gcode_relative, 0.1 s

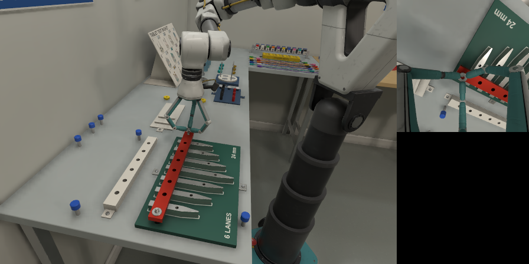R 351 -221 40, 0 1 -100, 48 88 1, 15, tips 0 -13 167, 13 7 167, -13 6 167. Base. Camera 552 404 473, -30 -79 -54, -95 31 7

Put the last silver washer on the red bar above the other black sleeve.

G91 G1 X0.2 Y-0.1 Z-2.4 A0.0 B0.0 C0.0 S0.0
